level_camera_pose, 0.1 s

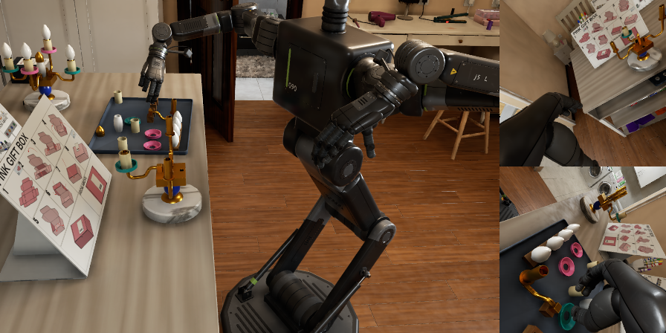R -312 688 1549, -32 94 -7, 17 -1 -98, 22, tips 15 28 124, 23 66 126, 6 66 125, -10 40 66, -22 39 60. L 212 467 820, -1 100 0, 97 1 23, 96, tips 15 12 123, 21 -106 124, 4 -106 125, -13 -107 122, -28 -104 102. Base. Camera 1652, 3 52 85, 100 -5 0
R422672637468594493517499402022t500500500i500500500m500500500r500500500l500500500 L553617455499600500597501523096t500500500i500500500m500500500r500500500l500500500 B500500500

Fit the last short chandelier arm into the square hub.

R422674641467594494517500401022r500501500l501500500
